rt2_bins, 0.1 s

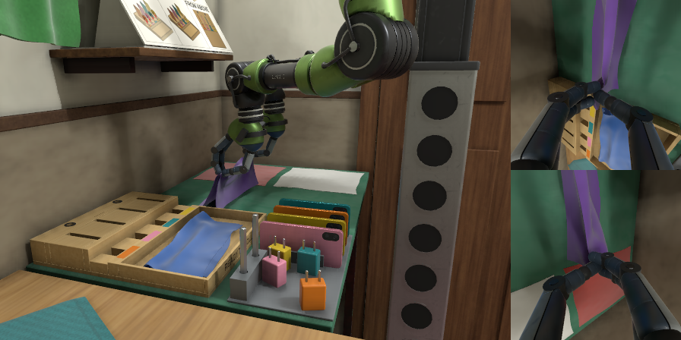R 361 -82 107, 54 3 -84, 84 6 54, 0, tips 0 0 140, 12 -2 145, -12 10 143. L 350 115 107, 54 4 -84, -84 -5 -54, 0, tips 0 5 142, 12 -2 146, -12 -8 142. Base. Camera -86 957 350, 37 -89 -25, -92 -38 -1

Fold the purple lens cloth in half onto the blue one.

0 122 130 135 128 128 128 255 128 128 128 128 128 128 128 128 128 122 129 135 128 128 128 255 128 128 128 128 128 128 128 128 128 128 128 128
